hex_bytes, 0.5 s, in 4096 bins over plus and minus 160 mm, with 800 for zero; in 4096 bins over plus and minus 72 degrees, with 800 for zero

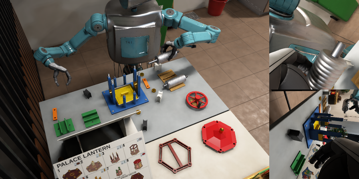R -453 1102 980, 12 64 -76, 99 1 16, 42, tips 15 19 124, 21 75 125, 4 75 126. L 202 1032 1158, -31 94 -16, 46 0 -89, 48, tips 16 -16 125, 20 -78 125, 3 -79 125. Base. Camera 1246, 0 76 65, 100 0 0

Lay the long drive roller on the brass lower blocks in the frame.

80080080080080080091B8008008008008008008008008002BD86662480C802822A72800800800800800800800800800800800800
